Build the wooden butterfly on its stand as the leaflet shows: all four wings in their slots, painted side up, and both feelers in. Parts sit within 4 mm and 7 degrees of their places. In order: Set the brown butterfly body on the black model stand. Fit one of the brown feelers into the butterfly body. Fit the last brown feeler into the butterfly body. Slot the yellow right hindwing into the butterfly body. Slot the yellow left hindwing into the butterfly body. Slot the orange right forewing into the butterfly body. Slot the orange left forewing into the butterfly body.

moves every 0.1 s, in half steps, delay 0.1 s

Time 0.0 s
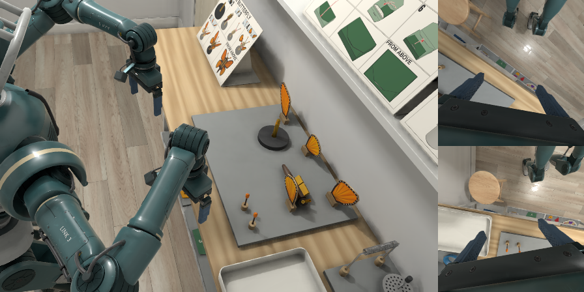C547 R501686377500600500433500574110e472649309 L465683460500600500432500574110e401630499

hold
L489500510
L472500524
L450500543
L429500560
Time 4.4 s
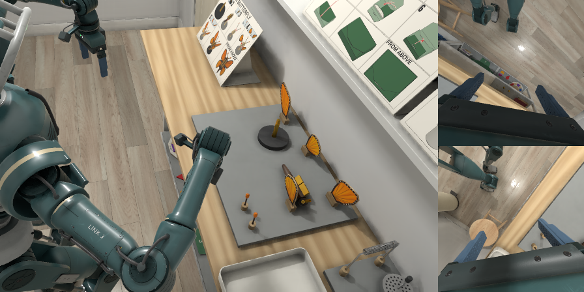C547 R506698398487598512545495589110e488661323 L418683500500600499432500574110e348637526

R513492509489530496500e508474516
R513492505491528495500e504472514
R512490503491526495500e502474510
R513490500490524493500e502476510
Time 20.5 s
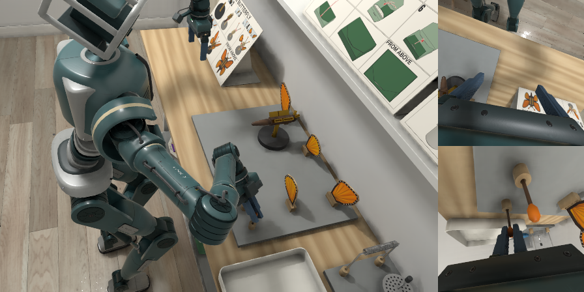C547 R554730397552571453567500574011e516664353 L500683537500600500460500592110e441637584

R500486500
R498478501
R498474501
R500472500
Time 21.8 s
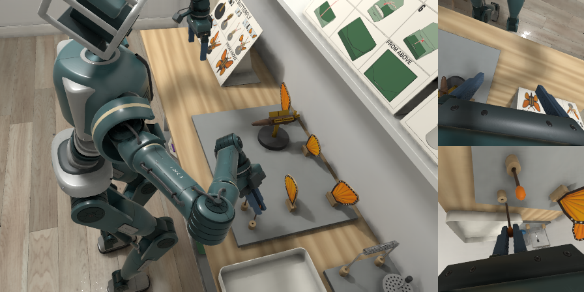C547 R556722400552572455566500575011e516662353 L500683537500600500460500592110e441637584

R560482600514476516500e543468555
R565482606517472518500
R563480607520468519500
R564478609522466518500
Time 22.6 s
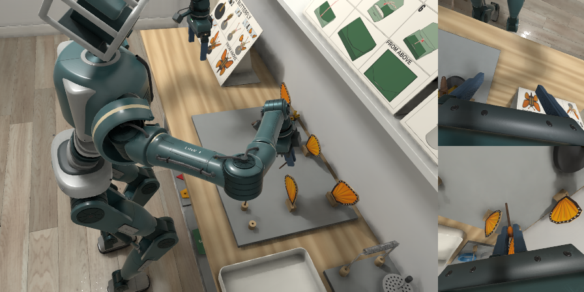C547 R583713444542591496529491595011e532653376 L500683537500600500460500592110e441637584

R561464606525464511500e525498568
R561462606524464509500
R558460605523466507500
R555458604524468504500
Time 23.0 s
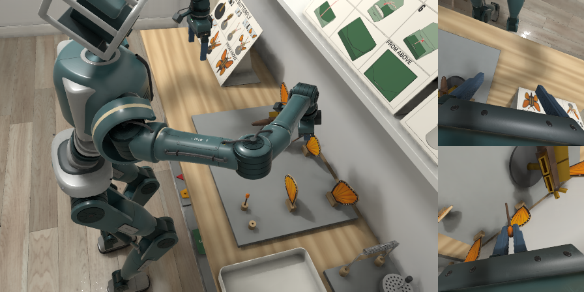C547 R597705467531592523504475597011e538653392 L500683537500600500460500592110e441637584

R548462603519476502500
R537472598
R518492577
R494518545499500498500
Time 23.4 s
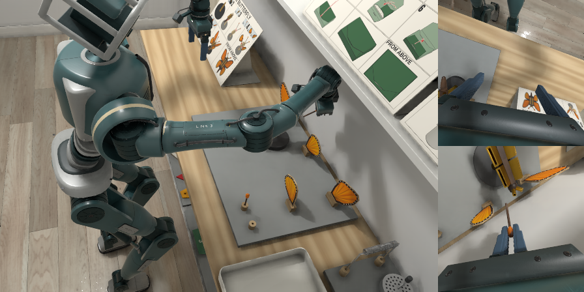C547 R608697492523589539489463592011e540656421 L500683537500600500460500592110e441637584

R487526515
R494514501
hold
R500502500
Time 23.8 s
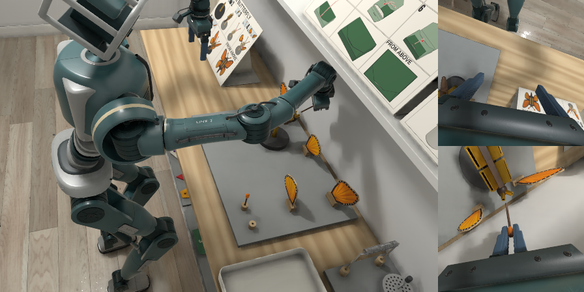C547 R606700496524589539489463592011e540657421 L500683537500600500460500592110e441637584

hold
hold
R501504497
R501506497
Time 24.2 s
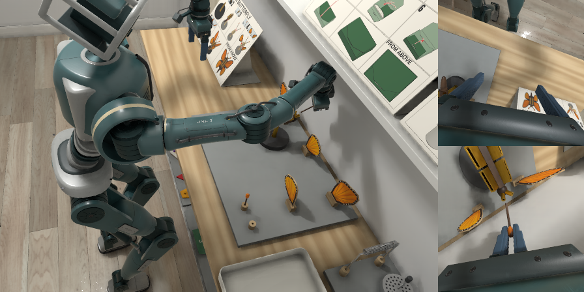C547 R606700496524589539489463592011e540657421 L500683537500600500460500592110e441637584

R501510497
R499514498
R498512501
R496508502
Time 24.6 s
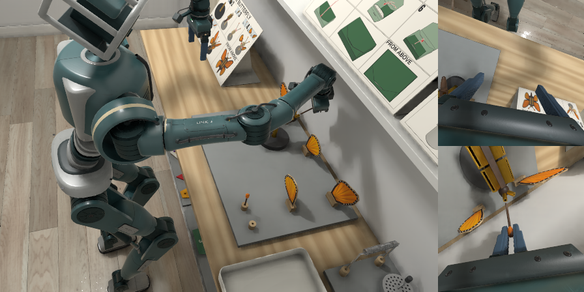C547 R606703495523589538489463592011e540658420 L500683537500600500460500592110e441637584

R493508503498500501500
R493510503
R494510505
R495510503
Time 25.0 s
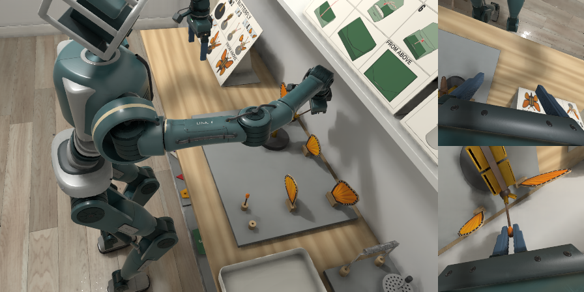C547 R605705496523590538489464593011e540659420 L500683537500600500460500592110e441637584

R490512502501498502500
R493510503
R497506504
hold
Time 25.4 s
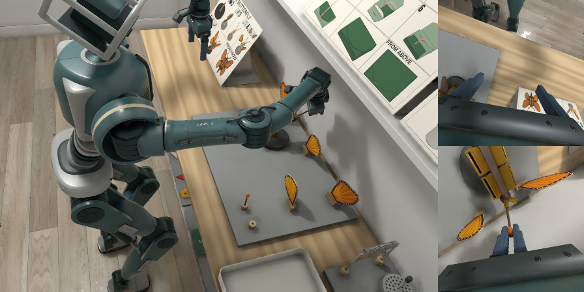C547 R604707497523589538489463592011e541660419 L500683537500600500460500592110e441637584

hold
R500500500
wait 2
R500500500500500500517
hold
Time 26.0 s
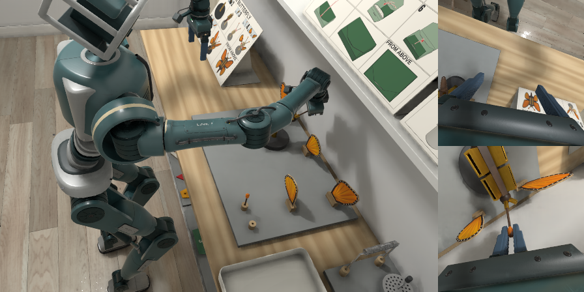C547 R603707497523589538489463592011e541660419 L500683537500600500460500592110e441637584

hold
hold
R502498499
R513482494
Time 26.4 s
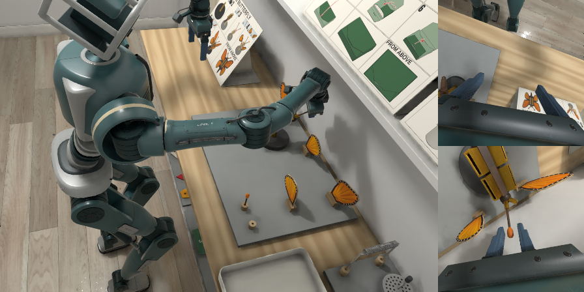C547 R603707497523589538489463592028e541660419 L500683537500600500460500592110e441637584

R519462484498502501500
R498450468489518505500
R468446451477538508512
R436458433473546508500
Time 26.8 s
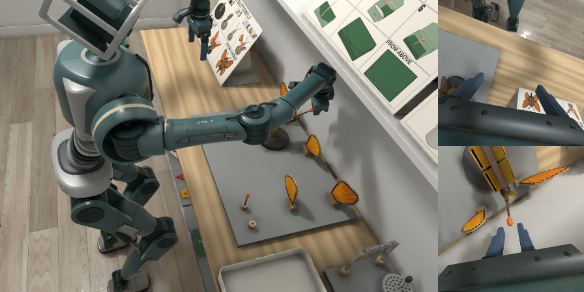C547 R605700493523591534495466594028e540656420 L500683537500600500460500592110e441637584

R413478422472548506500e490442432
R403494411471548505500
R404502408472548502500
R411508405475546498500
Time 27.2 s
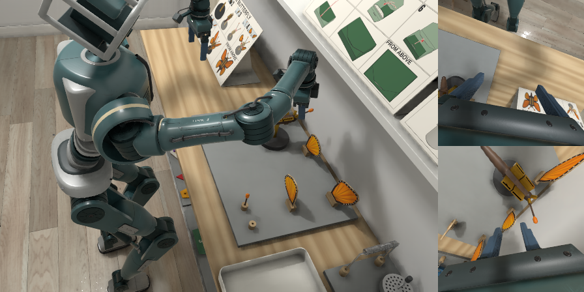C547 R585694474527596503534488593040e537642403 L500683537500600500460500592110e441637584

R414514401475544498500
R418520395474544497500
R425526391474544492500e484488452
R433532390475544489500e485494454
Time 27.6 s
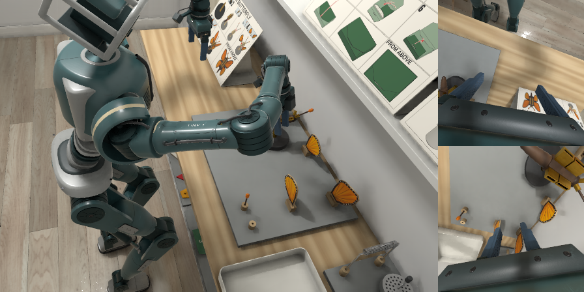C547 R567697453527593477563501578040e533639391 L500683537500600500460500592110e441637584

R438538390474542488500e488504455
R446546388474540486500e491512458
R455550389475540483500
R464558393474540481500
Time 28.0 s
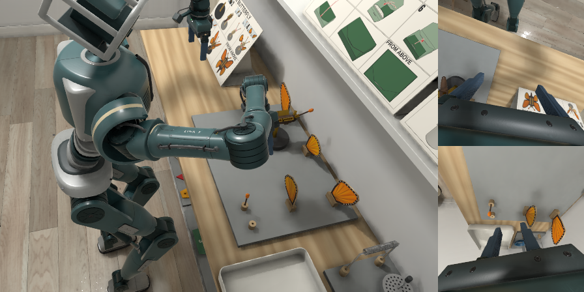C547 R555705432526586455582505557040e531640384 L500683537500600500460500592110e441637584

R472562407475536481500
R483560440482526484500
R494548472489516490500
R498528492494508496500
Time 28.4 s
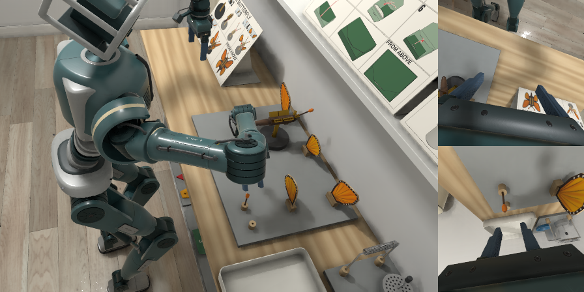C547 R549719412523572435594500533040e533647380 L500683537500600500460500592110e441637584

hold
hold
hold
R495522504
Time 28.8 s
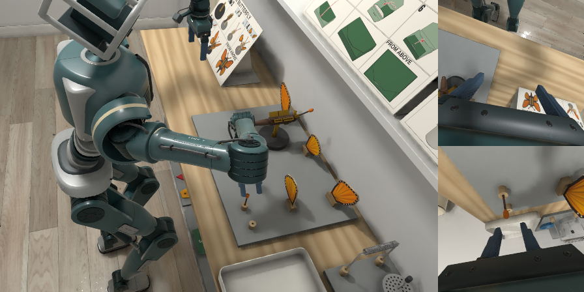C547 R549721412522571433595500531040e533648381 L500683537500600500460500592110e441637584

R492542506
R495544503
R498534501
R500518500
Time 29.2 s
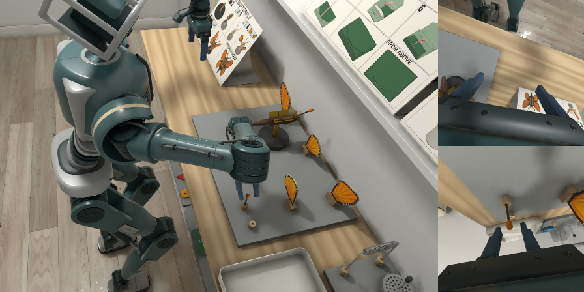C547 R548728412521571433595500531040e535651384 L500683537500600500460500592110e441637584

R500506500
hold
R500500500500500500460
hold
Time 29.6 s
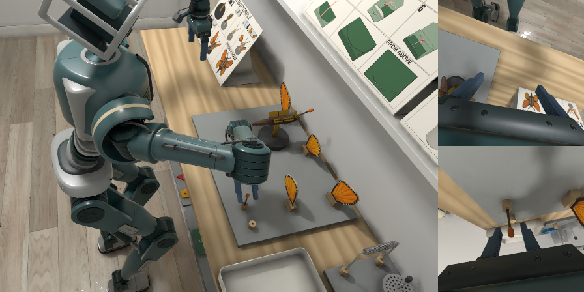C547 R548730412522571433595500531040e535653384 L500683537500600500460500592110e441637584

hold
hold
hold
hold
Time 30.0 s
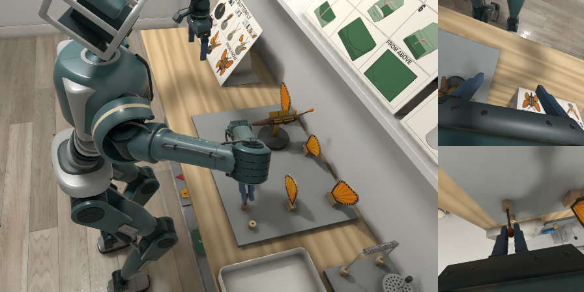C547 R548730412521571433595500531011e535653384 L500683537500600500460500592110e441637584

hold
R500494500
R500488500e497488504
R500482500
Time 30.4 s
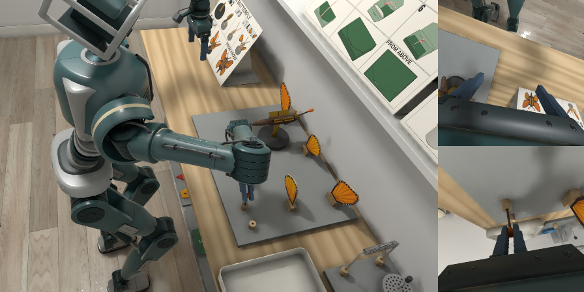C547 R548729412521571433595500531011e535651384 L500683537500600500460500592110e441637584

R500476500
R500472500
R500474500
R500484500
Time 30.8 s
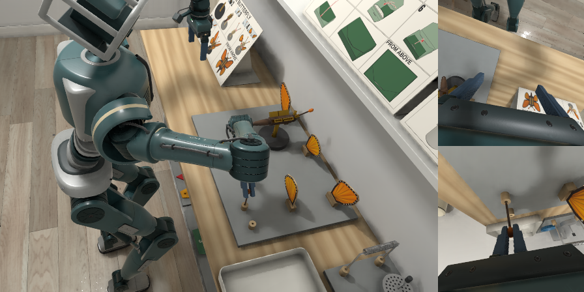C547 R548724412522571433595500531011e534649383 L500683537500600500460500592110e441637584

R500494500
hold
hold
R516488510499494503500
R536474521499488507500
